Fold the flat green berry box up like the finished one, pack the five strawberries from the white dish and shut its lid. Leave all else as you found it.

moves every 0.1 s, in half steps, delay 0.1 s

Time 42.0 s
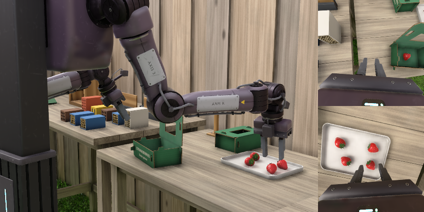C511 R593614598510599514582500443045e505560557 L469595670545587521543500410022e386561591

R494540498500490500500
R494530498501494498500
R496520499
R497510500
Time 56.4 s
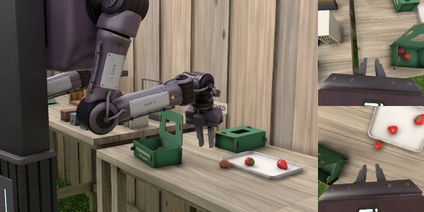C511 R539602600512597519586499449026e459564539 L468595670545587521543500410022e386561591

hold
R500500500500500500497
R498500499
R498498499500500500497
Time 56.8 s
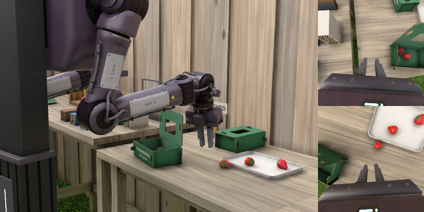C511 R539603600512597519586499449020e459564539 L469595670545587521543500410022e386561591

hold
R498498499501500498497
hold
R498500499500500500497
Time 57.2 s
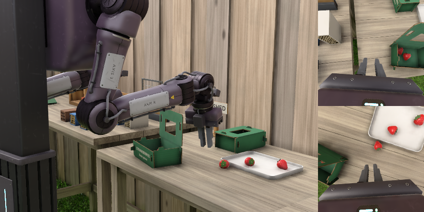C511 R539602600513597520586499449014e459563538 L468595670545587521543500410022e386561591

hold
R498498499500500500497
hold
R498498499500500500497
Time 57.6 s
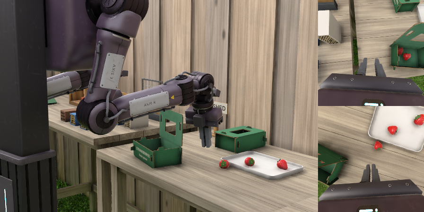C511 R539602600512597520586499449005e459564539 L468595670545587521543500410022e386561591

R502500501500504500540
R511504506499510502500
R522510511499518502500
R529512515499526502500
